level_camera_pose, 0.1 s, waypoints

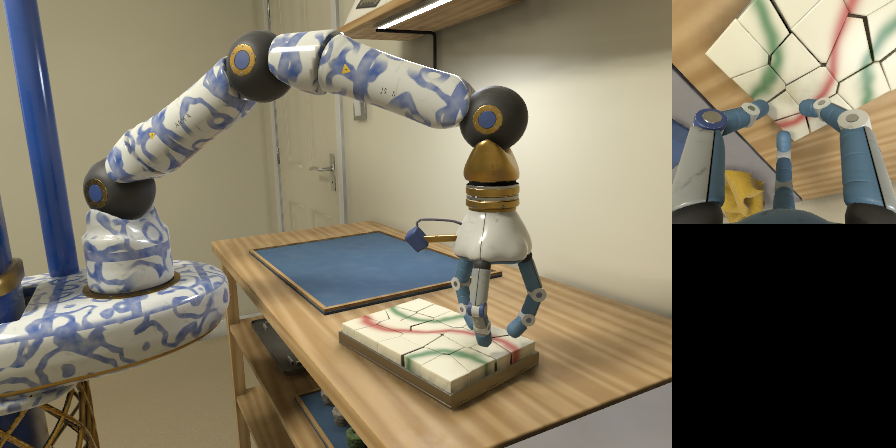R 181 246 549, 1 100 0, 55 0 84, 39, tips 0 -27 146, 24 14 147, -24 13 147. Base. Camera 310, -1 19 98, 100 4 0
R545562387501600500555500584039t500500500i500500500m500500500 B500500500

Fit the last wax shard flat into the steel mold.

R539549391501600500555500584058t500489500i510506500m490506500
